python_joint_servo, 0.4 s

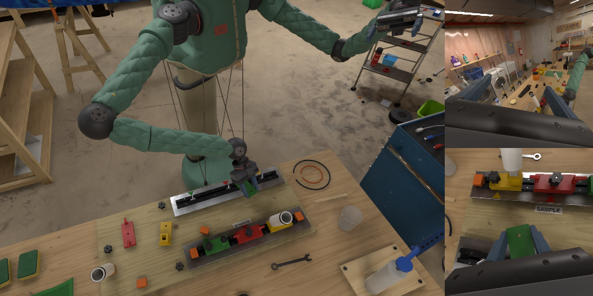R joints 77 66 -109 121 -145 57 80, 688 -361 99, 52 -4 -86, -7 -100 0, 46. L joints 57 29 -23 105 -83 60 -46, 812 67 682, 26 -96 -7, -88 -21 -42, 110. Torso joints 889. Base. Camera 1075 -865 1124, -48 43 -76, 67 74 -1
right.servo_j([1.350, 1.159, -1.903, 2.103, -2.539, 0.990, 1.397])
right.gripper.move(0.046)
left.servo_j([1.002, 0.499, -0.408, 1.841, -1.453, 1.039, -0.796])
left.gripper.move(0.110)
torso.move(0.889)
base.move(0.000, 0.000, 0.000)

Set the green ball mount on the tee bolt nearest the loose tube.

right.servo_j([1.312, 1.180, -1.872, 2.136, -2.569, 1.156, 1.647])
right.gripper.move(0.035)
